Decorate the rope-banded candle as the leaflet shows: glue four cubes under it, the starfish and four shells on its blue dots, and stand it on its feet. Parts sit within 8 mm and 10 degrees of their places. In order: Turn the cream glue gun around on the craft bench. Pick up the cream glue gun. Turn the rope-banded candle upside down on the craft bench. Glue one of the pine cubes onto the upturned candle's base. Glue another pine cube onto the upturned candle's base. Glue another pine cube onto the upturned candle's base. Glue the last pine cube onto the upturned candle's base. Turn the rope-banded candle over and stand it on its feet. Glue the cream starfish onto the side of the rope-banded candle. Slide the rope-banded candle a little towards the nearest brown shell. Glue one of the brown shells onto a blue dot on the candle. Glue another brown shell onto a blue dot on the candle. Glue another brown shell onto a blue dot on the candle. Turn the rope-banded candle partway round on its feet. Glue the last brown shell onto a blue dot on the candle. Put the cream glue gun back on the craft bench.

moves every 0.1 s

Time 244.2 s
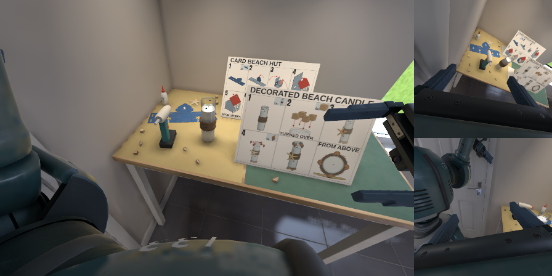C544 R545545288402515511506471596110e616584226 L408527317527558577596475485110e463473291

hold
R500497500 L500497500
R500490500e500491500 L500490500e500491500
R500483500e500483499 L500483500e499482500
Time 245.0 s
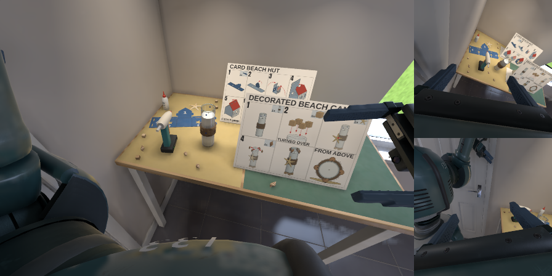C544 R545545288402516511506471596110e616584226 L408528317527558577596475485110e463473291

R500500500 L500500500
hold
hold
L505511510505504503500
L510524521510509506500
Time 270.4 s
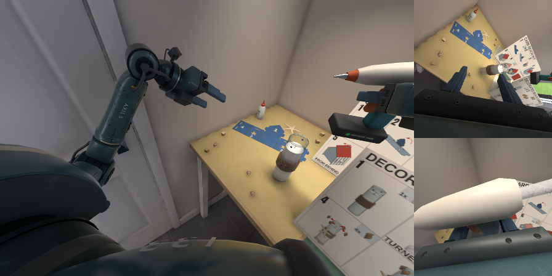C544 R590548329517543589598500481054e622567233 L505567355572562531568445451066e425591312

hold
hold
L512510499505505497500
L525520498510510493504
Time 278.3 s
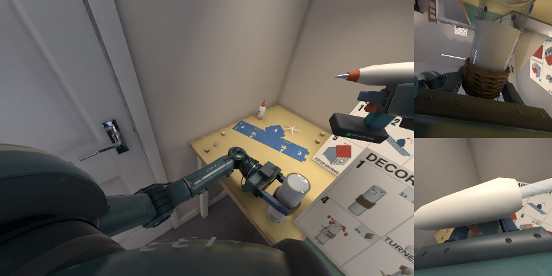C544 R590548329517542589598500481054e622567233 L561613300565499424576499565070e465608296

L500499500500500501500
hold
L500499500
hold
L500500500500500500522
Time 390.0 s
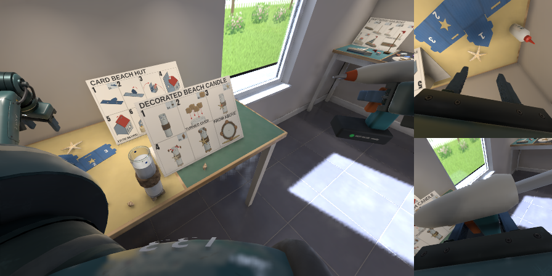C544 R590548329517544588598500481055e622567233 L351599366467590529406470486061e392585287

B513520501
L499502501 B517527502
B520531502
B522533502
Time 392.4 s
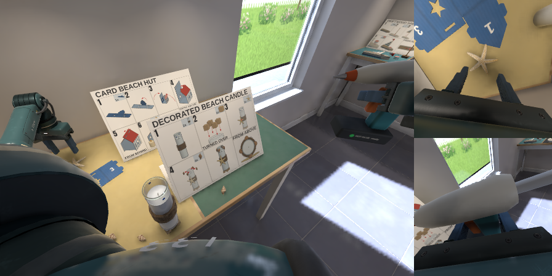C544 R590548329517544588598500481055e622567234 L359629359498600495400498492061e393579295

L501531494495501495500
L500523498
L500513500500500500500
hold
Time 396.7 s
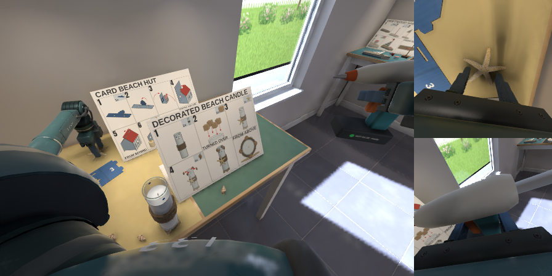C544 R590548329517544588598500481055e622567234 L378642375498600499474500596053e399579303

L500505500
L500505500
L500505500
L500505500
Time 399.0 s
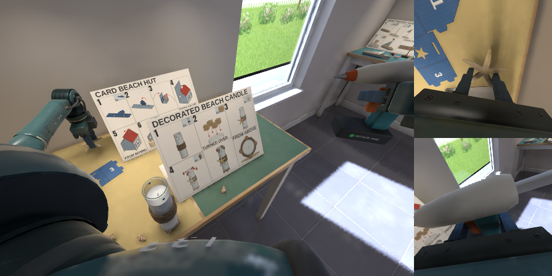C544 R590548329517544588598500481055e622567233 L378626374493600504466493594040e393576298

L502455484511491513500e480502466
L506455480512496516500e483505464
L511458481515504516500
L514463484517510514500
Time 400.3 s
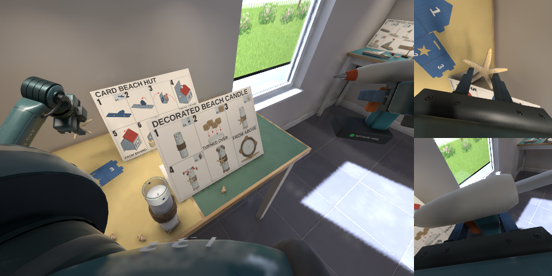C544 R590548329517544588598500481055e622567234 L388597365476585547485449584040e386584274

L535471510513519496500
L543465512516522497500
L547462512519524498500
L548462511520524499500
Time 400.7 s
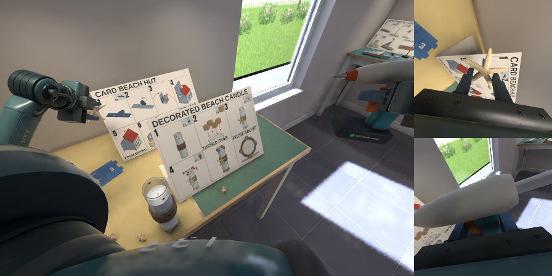C544 R590548329517544588598500481055e622567234 L406582369498571571508430571040e388587273

L549463510520523500500
L551465509520522501500
L552467506520522503500e504504501
L552470504521522504500e503503501
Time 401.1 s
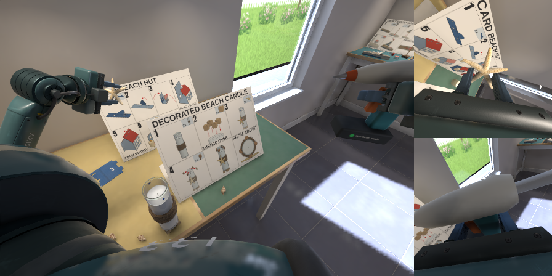C544 R590548329517544588598500481055e622567234 L428568373521548585530414541040e391590274

L553472502521522505500e503503503
L554474499520522505500e503502506
L556476496520522507500e501498507
L557480494520522507500e500496509
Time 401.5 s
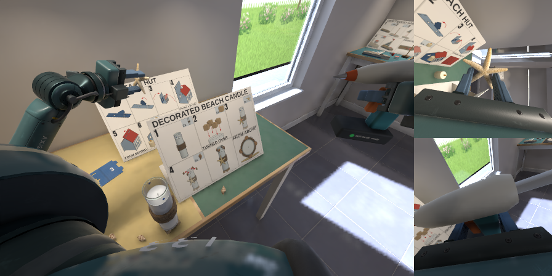C544 R590548329517544588598500481055e622567234 L451557372545526585545411503040e392590276

L558482491520522508500e498493512
L558484489519522508500e497488516
L558486487518522508500e495483519
L558488485517522508500e495477524
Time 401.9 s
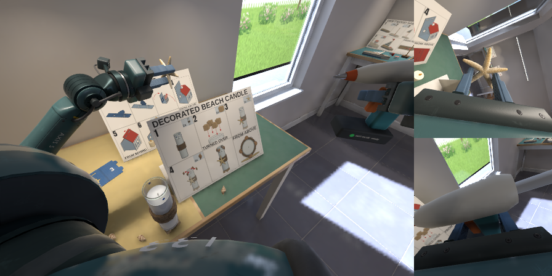C544 R590548329517544588598500481055e622567234 L475551367568511572550421464040e390585283

L558490482516522508500e495472527
L558492480516522508500e497467531
L556494479516521508500
L554495479515521507500e512479535
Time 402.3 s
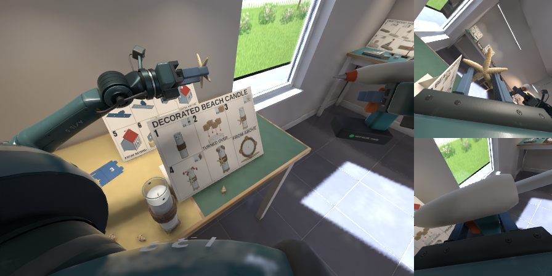C544 R590548329517544588598500481055e622567233 L500547358587505549542439433040e390574296

L554495477514522506500e523495535
L554495476514522506500e534507535
L555496474514523505500e543514534
L555496472514524504500e550517531
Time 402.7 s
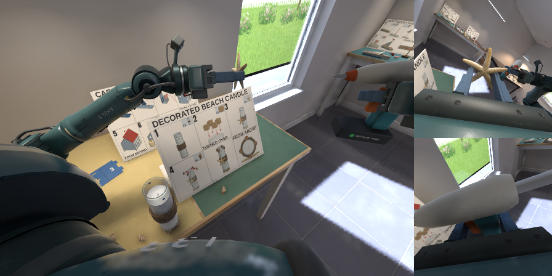C544 R590548329517544588598500481055e622567234 L522545348598504520520457412040e403575310

L554496471515525503500
L552496470516526502500
L547496471517525500500
L543496473517525497500
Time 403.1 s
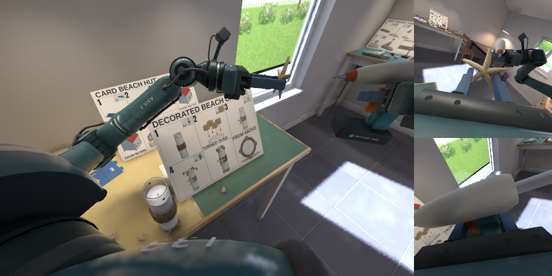C544 R590548329517544588598500481055e622567233 L543543336599505485486480403040e427581321

L535497477517524495500
L528498481516521494500
L523500485511514495500
L521501488505506498500
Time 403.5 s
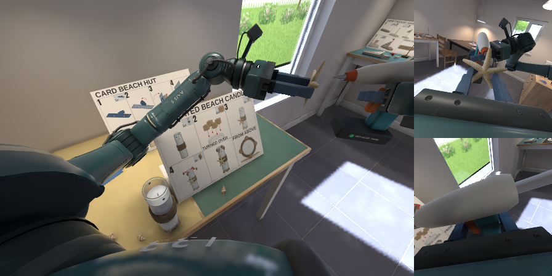C544 R590548329517544588598500481055e622567233 L555543329592503461461499408040e446583323

L513501493
hold
hold
hold
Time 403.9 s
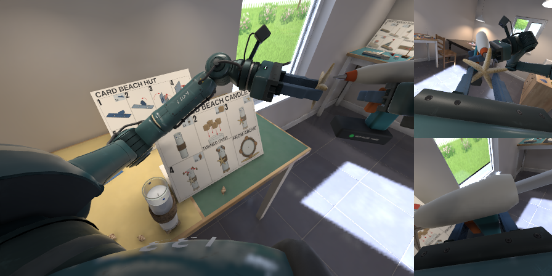C544 R590548329517544588598500481055e622567233 L557543327592504461461500408040e449582324

hold
B500498505
B500494515
B499490527
B499486539
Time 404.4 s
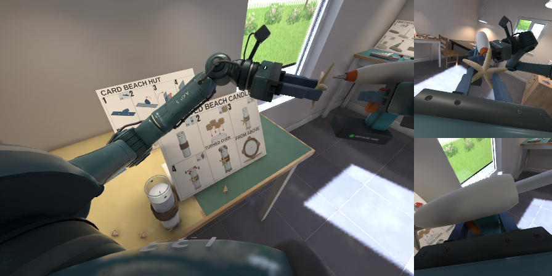C544 R590548329517544588598500481055e622567233 L557543328592504461461500408040e449582324

B499482550
B500478559
L501500500 B500475566
B500473572
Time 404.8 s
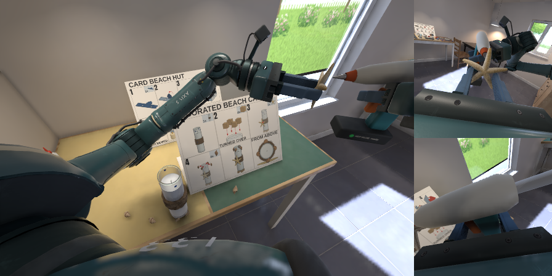C544 R590548329517544588598500481055e622567233 L557543328592504461461500408040e449582324

B500472578
B500471580
B500470581
B500471579
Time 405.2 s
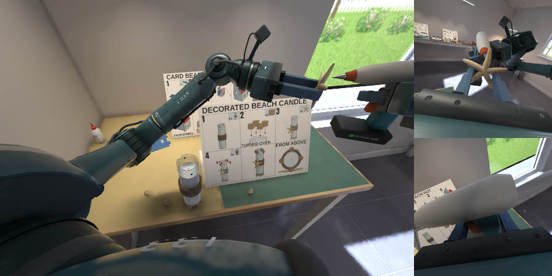C544 R590548329517544588598500481055e622567233 L557543328592504461461500408040e449582324

B500472577
B499474572
B499476566
B500479557
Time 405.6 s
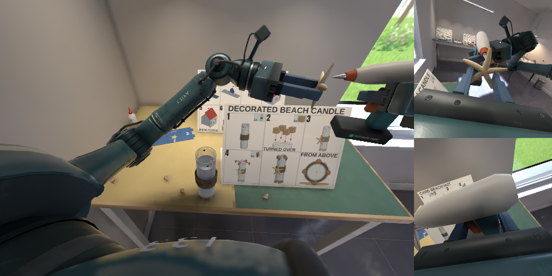C544 R590548329517544588598500481055e622567234 L557543328592504461461500408040e449582324

B500482547
B500486537
B499491527
B499495514
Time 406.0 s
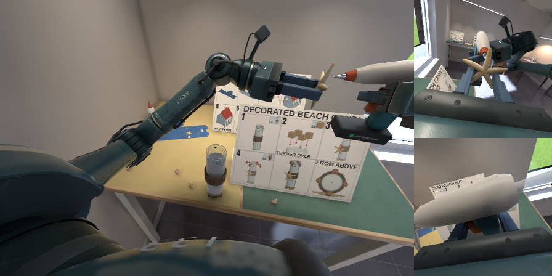C544 R590548329517544588598500481055e621567234 L557543328592504461461500408040e449582324

hold
hold
hold
hold
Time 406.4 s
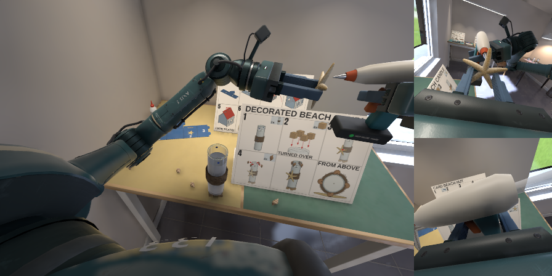C544 R590548329517544588598500481055e622567233 L557543328592504461461500408040e449582324

R500499500500500500506 L500494499
L501488499
L502486499
R499499499 L503489499
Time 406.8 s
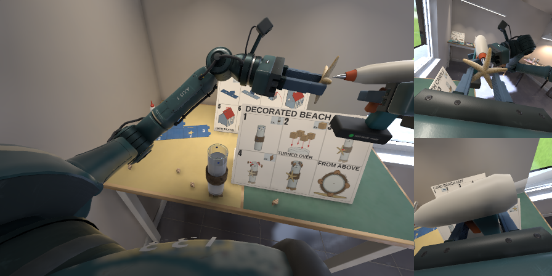C544 R590548329517544588598500481054e622567233 L558539327592504461461500408040e450580325

L502494499500500499500
L501497499
hold
hold
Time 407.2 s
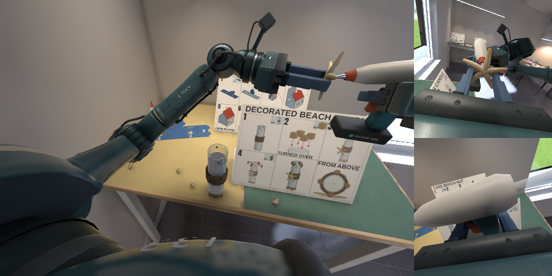C544 R590548329517544588598500481054e622567233 L559538327592503461461500408040e451580325

R500499500500500500490
hold
hold
hold
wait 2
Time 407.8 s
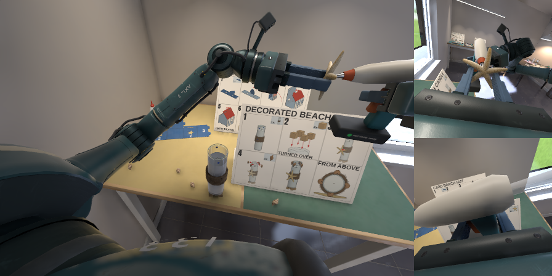C544 R590548329517544588598500481048e622567234 L559538327592503461461500408040e451580325

R500499499500500500508
hold
R500499500500500500508
hold
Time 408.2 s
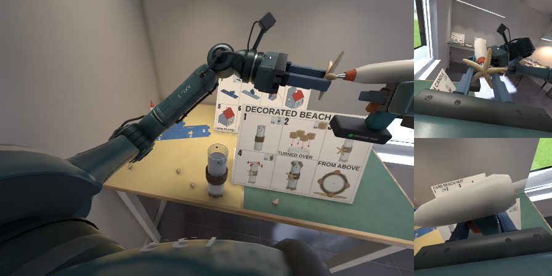C544 R590548329517544588598500481051e622567234 L559538327592503461461500408040e451580325

R500500500500500500508
hold
R500499499500500500508
hold
R499499500500500500508
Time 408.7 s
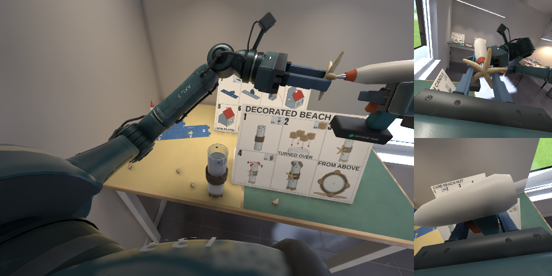C544 R590548329517544588598500481054e622567233 L559538327592503461461500408040e451580325

hold
R500499500500500501508
R500499499
R500499499500500500508
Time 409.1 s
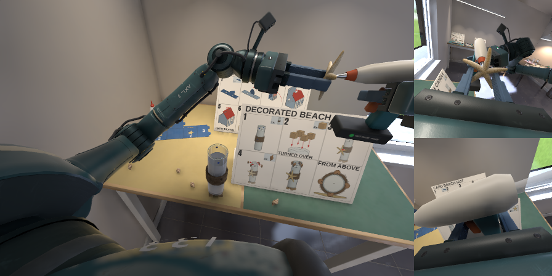C544 R590548329517544588598500481055e622567234 L559538327592503461461500408040e451580325

hold
hold
L489499505498500500500
L477500510496499499500
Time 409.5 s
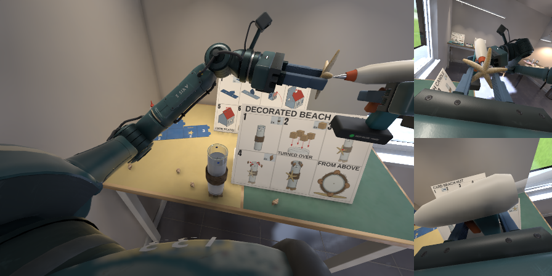C544 R590548329517544588598500481055e621567234 L556537328592502461461498408040e450580325

L464504516490498496500
L457510519486497494500
L455519520490498494500
L456526518496499495500
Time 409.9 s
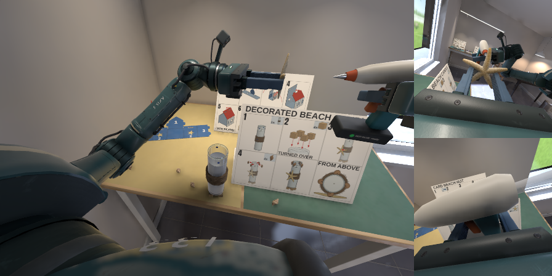C544 R590548329517544588598500481055e622567233 L538543336593490465464488407040e437588319

L457533517502499496500
L457537515507499497500
L458540512511499498500
L460542509513499498500
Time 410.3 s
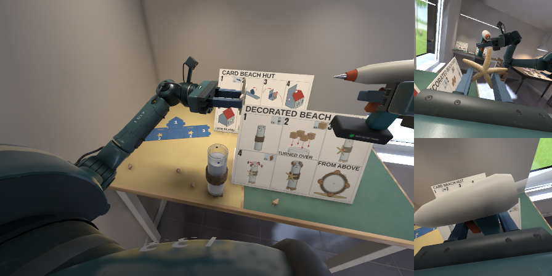C544 R590548329517544588598500481055e622567233 L521559342594490466466499406040e426594310

L462544506513498498500
L463545503513497499500
L465546500511495500500
L466546497509494500500
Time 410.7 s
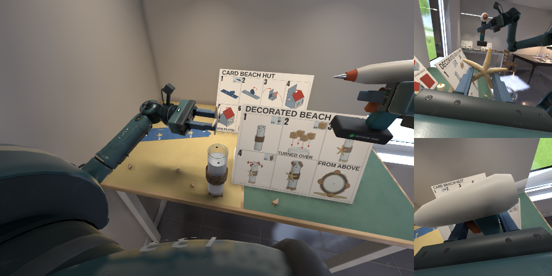C544 R590548329517544588598500481055e622567233 L505578343595494471472516405040e416598299

L468547494507492500500
L469548491504490500500e483512458
L471547489500489500500e486512455
L472547489496487501500e488509454
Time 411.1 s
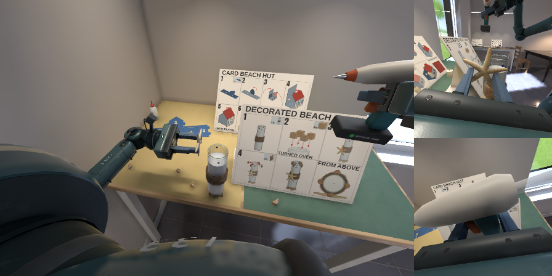C544 R590548329517544588598500481055e622567233 L492598340599495485486520403040e408603282

L473548488491485502500
L475546487489484502500
L480538489488486502500
L485527493490489501500
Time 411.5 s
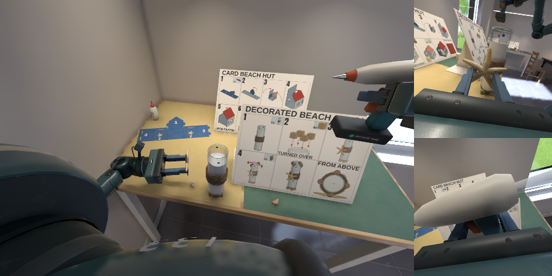C544 R590548329517544588598500481055e622567234 L483615335600497507507504400040e405605262

L492515496494494501500
hold
hold
L501499500500500500500
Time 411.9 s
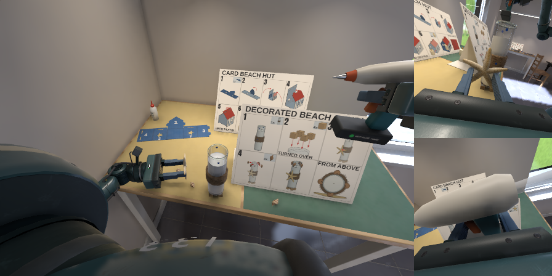C544 R590548329517544588598500481055e622567233 L481618335599498511511501401040e404605258

hold
L501500499
L507502493500501499500
L515504486499503499500
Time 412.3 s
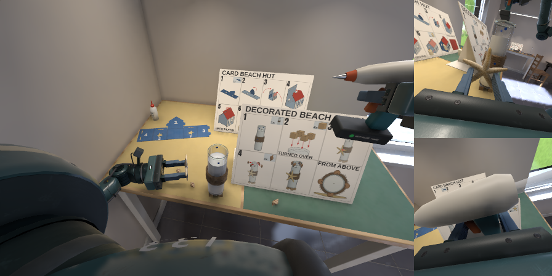C544 R590548329517544588598500481055e622567233 L484618333599497510510500400040e405605258

L521505482499503500500
L523505482500503500500
L521504485
L517503490
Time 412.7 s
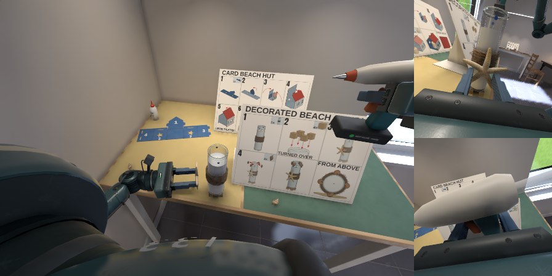C544 R590548329517544588598500481055e622567233 L492620326600497506506500400040e408607255

L509502495
L503500498
hold
hold
L501496503500501500500
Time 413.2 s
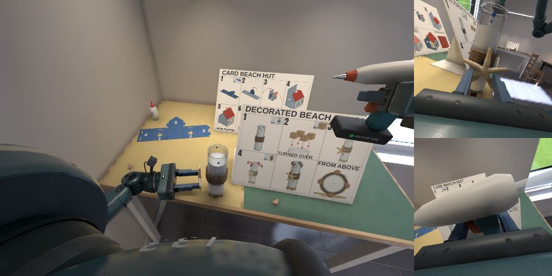C544 R590548329517544588598500481055e622567233 L494620325600497506506500400040e408608255

L502492506
L505492506500501500500
L508495503500501500500
L509498501
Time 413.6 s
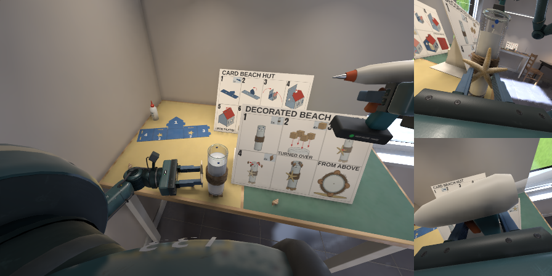C544 R590548329517544588598500481055e622567233 L496618327600497505505500400040e409608258

L507500500
L507500500
L506500500
L504500500
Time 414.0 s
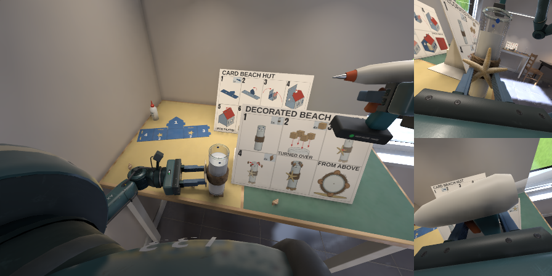C544 R590548329517544588598500481055e622567233 L499618327600497505505500400040e410609259

L502500500500500500500
hold
hold
hold
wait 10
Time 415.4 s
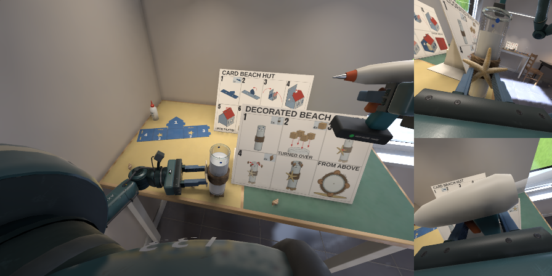C544 R590548329517544588598500481055e622567233 L499618327600497505505500400040e410609259

hold
hold
hold
hold
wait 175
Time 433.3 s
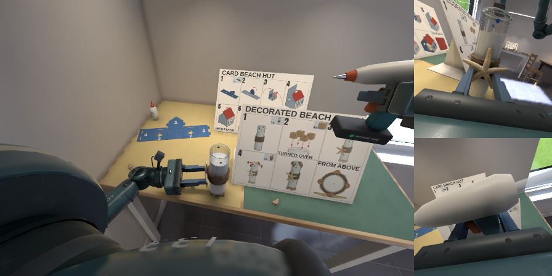C544 R590548329517544588598500481055e622567233 L499618327600497505505500400040e410609259

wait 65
L499500500
L498500500
L496500500
L496500500
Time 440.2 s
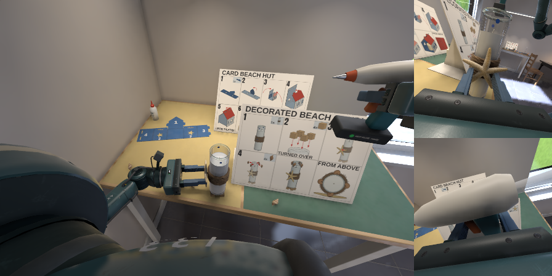C544 R590548329517544588598500481055e622567233 L499618327600497505505500400040e410608259

L497500500
L497500499
hold
L499499500
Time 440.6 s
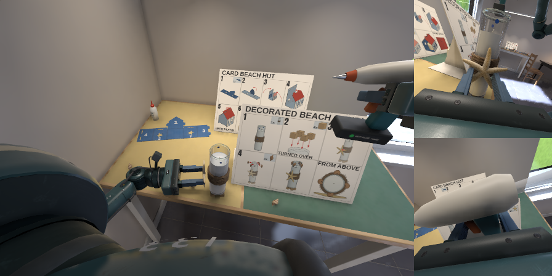C544 R590548329517544588598500481055e622567233 L497618327600497505505500400040e409608258

hold
hold
L488499499500501499500
L478497500501502496500
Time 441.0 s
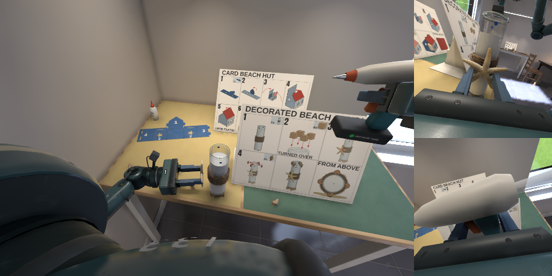C544 R590548329517544588598500481055e622567233 L494617327600496504504500400040e408608258

L476487510502506491500
L484474521502511487500
L498463528501512489500
L512459528499511494500
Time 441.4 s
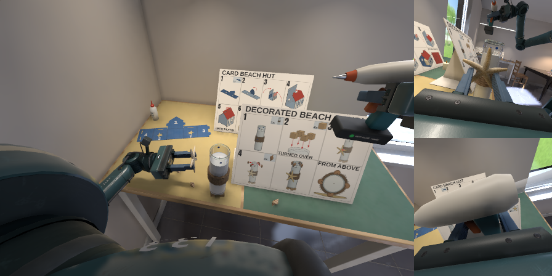C544 R590548329517544588598500481055e622567233 L490606336598482489489502401040e410608269

L523458525498509498500
L527458522497508501500
L530458518497508503500
L532458514497507503500
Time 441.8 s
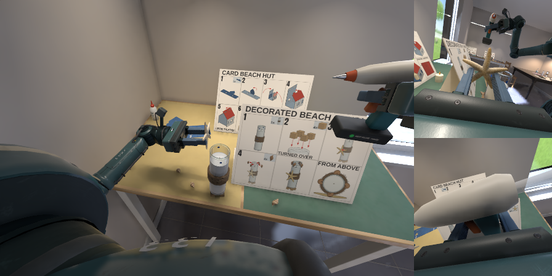C544 R590548329517544588598500481055e622567233 L502588344596483477476498403040e415605288

L533458509497506504500
L534458505497506505500
L535458502497506506500
L535459499497506505500
